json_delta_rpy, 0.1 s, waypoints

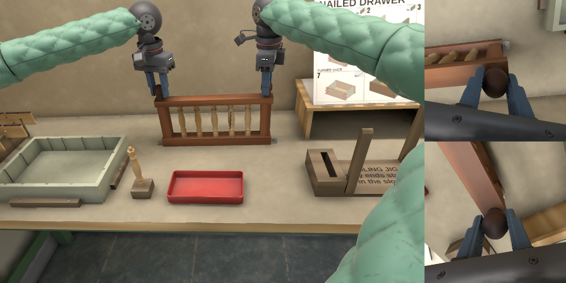R 915 -220 994, 0 0 -100, 100 -8 0, 31. L 860 96 994, 0 0 -100, 16 99 0, 31. Camera 155 -271 1360, 77 24 -59, 24 -97 -7

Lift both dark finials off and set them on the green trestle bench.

{"right": {"position": {"x": -0.2, "y": 0.0, "z": 0.5}, "rotation": {"roll": 0.0, "pitch": 0.2, "yaw": 53.4}, "grip": 0.18}, "left": {"position": {"x": -0.3, "y": -0.7, "z": -0.8}, "rotation": {"roll": 0.1, "pitch": 0.1, "yaw": 53.0}, "grip": 0.18}}
